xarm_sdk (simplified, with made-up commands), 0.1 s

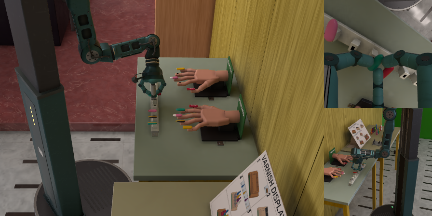R 324 -154 50, 0 -3 -100, 53 85 -2, 16, tips 0 -17 136, 14 8 136, -13 8 136. Base. Camera -514 -1333 1151, 47 62 -63, 81 -59 3
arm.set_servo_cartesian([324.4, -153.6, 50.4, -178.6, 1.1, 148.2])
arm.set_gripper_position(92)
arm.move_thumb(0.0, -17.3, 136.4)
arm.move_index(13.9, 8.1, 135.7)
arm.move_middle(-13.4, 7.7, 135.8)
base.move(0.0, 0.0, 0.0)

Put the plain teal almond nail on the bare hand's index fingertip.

arm.set_servo_cartesian([349.2, -153.0, 72.8, -178.4, 1.2, 148.2])
arm.set_gripper_position(7)
arm.move_thumb(0.0, -13.4, 134.5)
arm.move_index(11.1, 6.7, 133.8)
arm.move_middle(-11.7, 6.9, 134.9)
base.move(0.1, 0.0, 0.0)
